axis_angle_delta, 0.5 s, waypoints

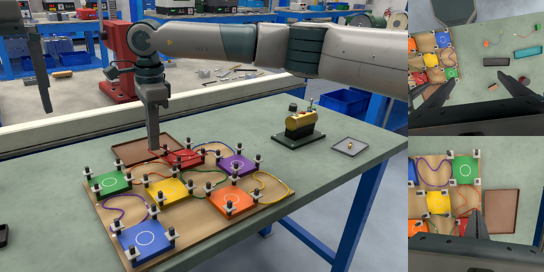R 734 -109 60, 0 0 -100, 98 -18 0, 2. L 671 180 231, 0 0 -100, 0 100 0, 128. Camera 137 150 415, 73 -51 -46, -56 -83 2

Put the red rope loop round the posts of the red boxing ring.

right position: 2.6 -3.4 0.0; rotation: 0.00 -0.02 -1.00 24.7; gripper: 0.0
left position: 0.0 0.0 0.0
